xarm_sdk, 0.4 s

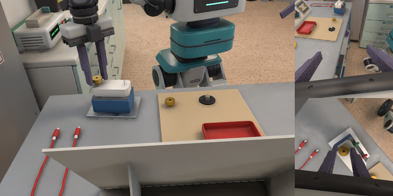R 399 -540 105, -1 0 -100, -34 94 0, 37. L 451 110 188, -9 -82 -56, -100 4 9, 128. Camera 1065 -589 449, -80 24 -55, 32 95 -6
right.set_servo_cartesian([398.6, -539.9, 105.5, 179.9, -0.4, -160.2])
right.set_gripper_position(245)
left.set_servo_cartesian([450.6, 110.4, 187.7, 171.2, -55.4, -85.3])
left.set_gripper_position(850)

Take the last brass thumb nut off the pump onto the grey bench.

right.set_servo_cartesian([398.5, -539.8, 106.0, 180.0, -0.2, -134.4])
right.set_gripper_position(139)
left.set_servo_cartesian([450.6, 110.3, 187.7, 171.2, -55.4, -85.3])
